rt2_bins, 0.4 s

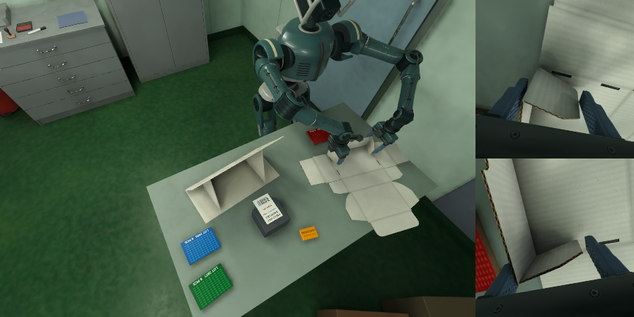R 459 -6 40, 1 20 -98, 99 -13 -2, 82. L 486 204 44, -6 -20 -98, 99 -13 -3, 73. Base. Camera 852 -729 988, -50 24 -83, 41 91 1

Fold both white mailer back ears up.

0 140 75 138 112 116 188 58 152 175 138 140 126 186 55 128 128 128
